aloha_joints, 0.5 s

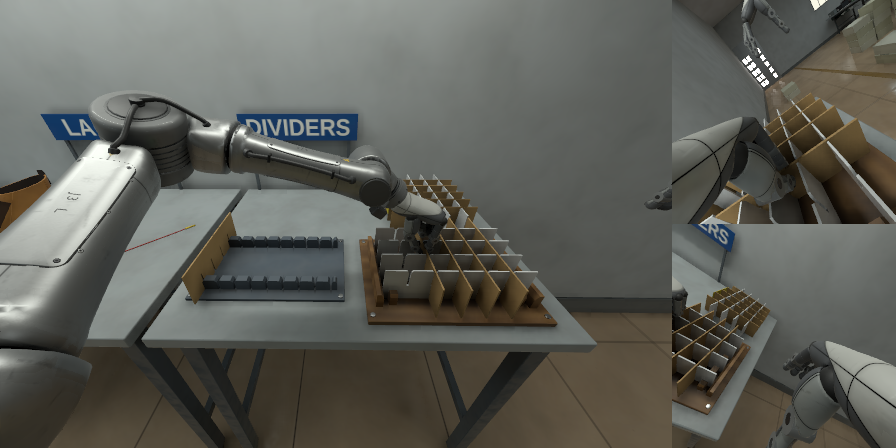R joints 11 106 19 123 97 -77 41, 503 -450 250, 0 0 -100, 100 0 0, 104, tips 9 -10 133, 25 112 135, 7 113 135, -11 113 131. L joints 103 41 -90 105 106 -29 -1, 599 -119 82, 3 -15 -99, -14 98 -15, 0, tips 17 -40 133, 18 -57 136, 7 -48 68, -11 -47 60. Torso joints 500. Base. Head 9 33. Camera 142 11 438, 82 13 -55, 15 -99 0
[1.799, 0.707, -1.576, 1.824, 1.846, -0.500, -0.016, 0.00, 0.017, -0.040, 0.133, 0.018, -0.057, 0.136, 0.007, -0.048, 0.068, -0.011, -0.047, 0.060, 0.200, 1.853, 0.330, 2.138, 1.689, -1.338, 0.714, 1.00, 0.009, -0.010, 0.133, 0.025, 0.112, 0.135, 0.007, 0.113, 0.135, -0.011, 0.113, 0.131, 0.500, 0.000, 0.000, 0.000, 0.153, 0.580]

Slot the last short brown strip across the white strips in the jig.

[1.810, 0.711, -1.563, 1.819, 1.869, -0.518, -0.025, 0.04, 0.016, -0.035, 0.134, 0.017, -0.066, 0.135, 0.007, -0.045, 0.078, -0.011, -0.044, 0.071, 0.199, 1.849, 0.332, 2.140, 1.686, -1.341, 0.715, 1.00, 0.009, -0.010, 0.133, 0.025, 0.112, 0.135, 0.007, 0.113, 0.135, -0.011, 0.113, 0.131, 0.500, 0.000, 0.000, 0.000, 0.153, 0.580]
